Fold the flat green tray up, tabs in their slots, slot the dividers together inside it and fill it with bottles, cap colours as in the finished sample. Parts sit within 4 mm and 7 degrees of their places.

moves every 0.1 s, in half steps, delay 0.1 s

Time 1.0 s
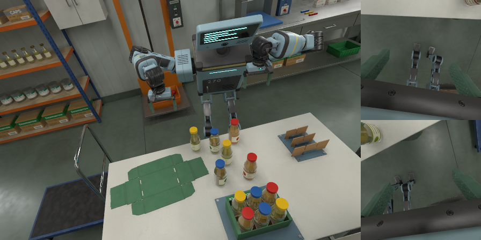C543 R452665447500600500400500498110e419615516 L577659468500600500400500498110e648621493

hold
R500496500 L500496500
R500484500e504482504 L500486502e498508488
R500470500e506464506 L500472502e498506482
R500458500498500500500e506452508 L500460500498500500500e496494484
R500452502e508448508 L500450500e494482488
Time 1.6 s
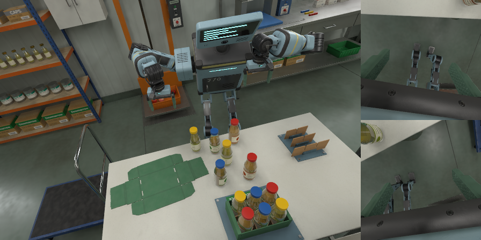C543 R452660447500600499400500498110e419611517 L577654468500600500400500498110e647622491

R500446502e510446506 L500444502e492476492
R500446502e508448506 L500446502e492472496
R500452500e506450506 L500454500e494470498
R500452500498500500500e506450506 L500454500498500500500e494466502
R500456500e506452506 L500456500e496466504
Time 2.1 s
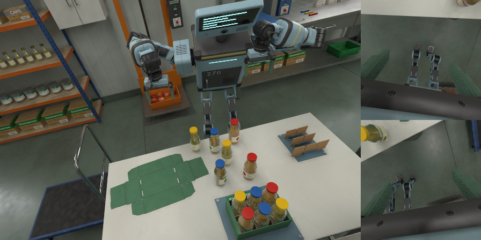C543 R452645448500600499400500498110e422597519 L577640468501600499400501498110e645615490

R500458502e508452506 L500458502e496466504
R500460502e508452504 L500458500e496466506
R500458500e508452506 L500458500e496464508
R500458500e508452506 L498458500e494466508
R500460500e510452506 L498460500e494466510
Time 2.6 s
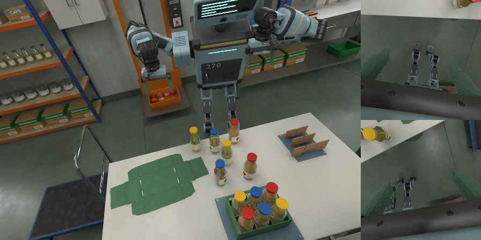C543 R452633448500600498400500498110e424583521 L578628469501600498400501498110e644605491

R500460500e512452506 L500460500e494468512
R500466500e514456504 L500466500e492474512
R500476498e514462500 L500474496e492480512
R498490496502500500500e514472496 L500488494502500500500e492490512
R498504494504500500500e508488492 L500502494e494504504
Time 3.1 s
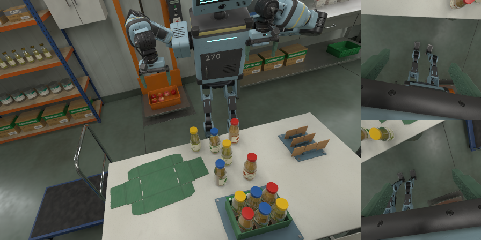C543 R452624448500600498400500498110e427571522 L577619468501600499400501498110e642597494

Re504502492 L500508496502500500500e496510498
hold
hold
hold
hold
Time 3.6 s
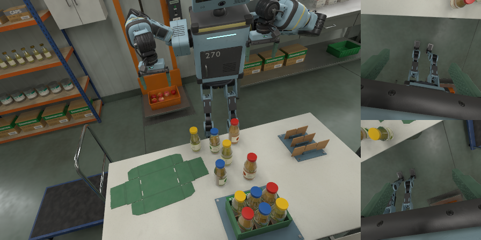C543 R452625447500600500400500498110e428570520 L577620467501600500400501498110e641598494

B500499500
B501496501
B502494501
B502491502
B503489502
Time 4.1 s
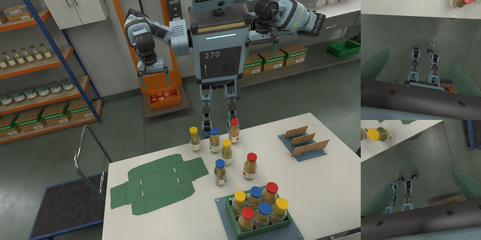C543 R450625446500600500400500498110e427570520 L576620467501600500400501498110e640598494

B504486503
R500500500 B504484503
B504482503
B505480504
B506477504
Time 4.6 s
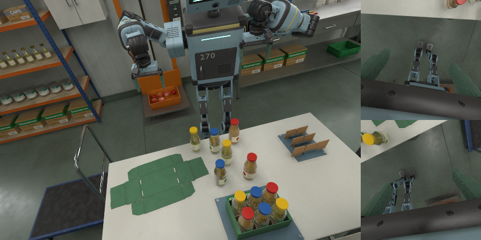C543 R443626443500600500400500497110e420570516 L569620465501600500400501497110e633598493

B507475505
B507473505
B507471505
B508470506
B509468506
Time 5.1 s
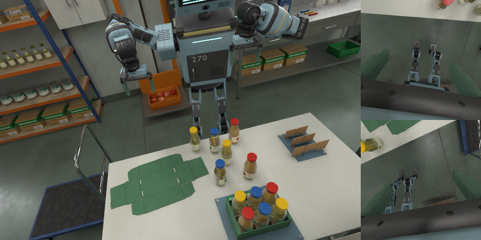C543 R431626437500600500400500495110e407570510 L556620462501600500400501495110e620598491

B509466506
B509465507
B509464507
B510463507
B510462507
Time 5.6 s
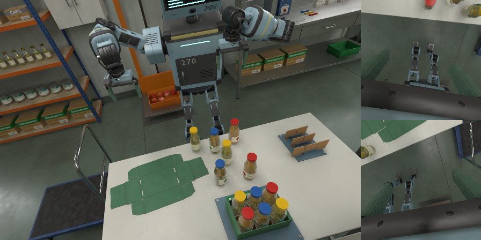C543 R416625429500600500400500493110e390570502 L540620457501600500400501493110e604598488

B510462507
B510461507
B510460508
B511460508
B511460508
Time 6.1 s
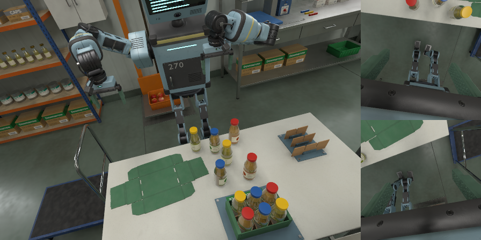C543 R399625420500600500401500490110e371570492 L522620451501600500401501490110e585598484

B511460507
B510460508
B510461508
B510461507
B510462507
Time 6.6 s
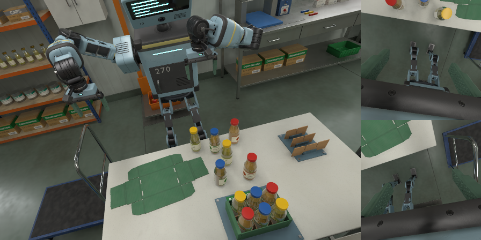C543 R382625410500600500401500487110e352570481 L504620445501600500401501487110e566598479

B510462507
B510463507
B509465507
B509466507
B508467506
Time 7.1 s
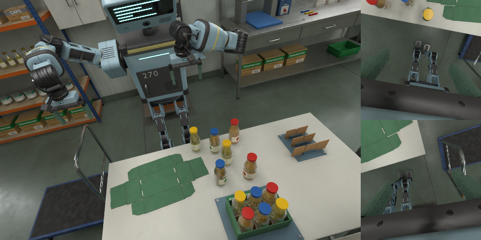C543 R366626400500600500401500484110e334570470 L487620438501600500401501484110e548598474

B508469505
B508471505
B507473505
B507475505
B506477505
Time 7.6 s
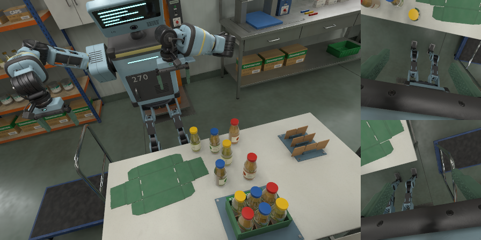C543 R354626392500600500402500482110e320570461 L474620432501600500402501482110e534598469

B505478504
B505480504
B505483503
B504486503
B503488502
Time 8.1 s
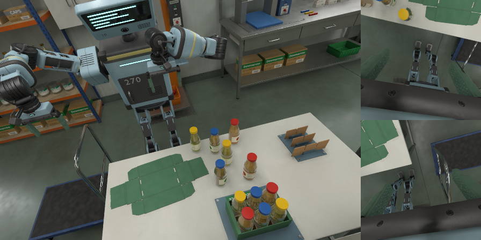C543 R345626386500600500402500481110e310570455 L465620428501600500402501481110e524598466

B502490502
B502493501
B501496501
hold
hold
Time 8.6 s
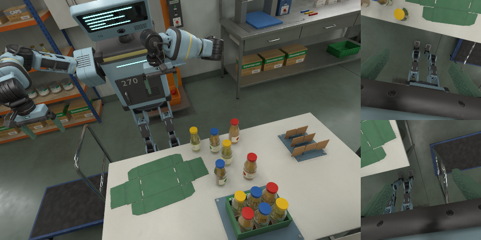C543 R342626384500600500402500480110e306570452 L462620427501600500402501480110e520598465

hold
hold
hold
hold
hold
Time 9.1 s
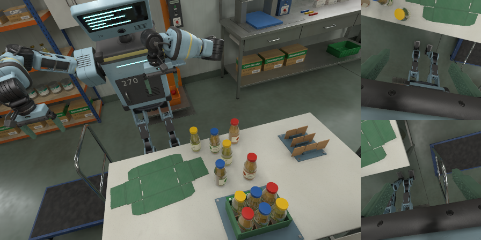C543 R343625384500600500402500480110e306570452 L462620427501600500402501480110e520598465

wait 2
R496498500
R490496500498502498500
R482492502
R476490504496504498500
R472488504494504498500e482496520
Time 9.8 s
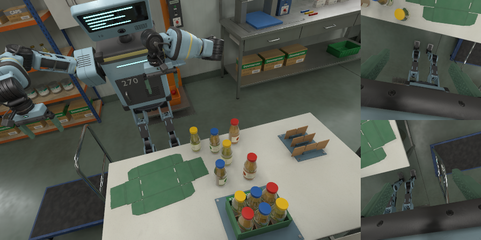C543 R341625384501600499402501481110e304570453 L462620427501600500402501480110e520598465

R468488506494504496500e480494524
R464486507494504494500
R460484507494506494500
R456488509494506494500e467504533
R454486511492506492500e465504537
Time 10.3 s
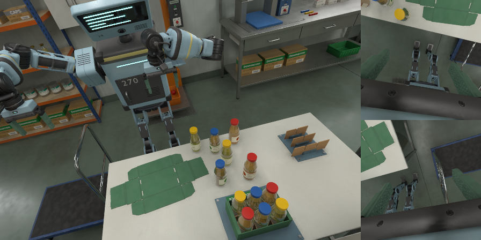C543 R332621386505600493401504485110e297570460 L462620427501600500402501480110e520598465

R452486515492506490500e459510543
R452492517492506490500e457516543
R452494515490506488500e457520541
R454498517490506486500e457524543
R456502519490504486500e457532543
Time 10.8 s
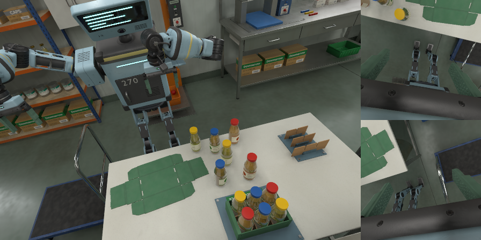C543 R319618390514598485401513490110e287573471 L462620427501600500402501480110e520598465

R462506519490502484500e457540539
R470508518490502482500e459544537
R478512516490500482500e461548535
R486520514490498480500e464556531
R496520512488496480500e466562527
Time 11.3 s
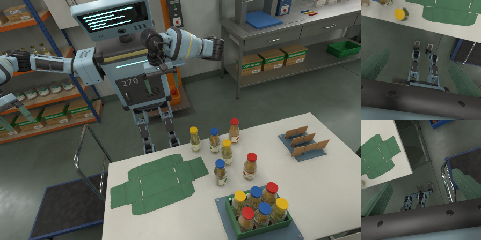C543 R309620395529592475404527490110e275584481 L462620427501600500402501480110e520598465

R506522508488492480500e472564520
R518520504486490478500e476570512
R532522500488488476500e480578506
R544518497486486478500e486578496
R554520493486486478500e496574484
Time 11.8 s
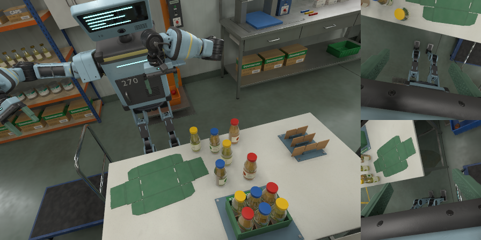C543 R312625397550581468413545479110e268603486 L462620427501600500402501480110e520598465

R562518487486484478500e500578474
R568524481490484478500e511582458
R572530469494486480500e521584442
R575530461498490484500e531576434
R573548455504494490500e539570431
